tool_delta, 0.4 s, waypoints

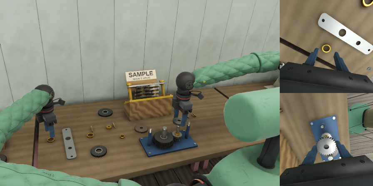R 230 630 933, 0 100 0, 33 0 -94, 62. L -399 713 900, 0 100 0, 63 0 -77, 52. Base. Camera 768, 3 47 88, 100 -6 0

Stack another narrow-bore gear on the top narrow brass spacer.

R500501519500500500490 L499500527500500500500 B500500500
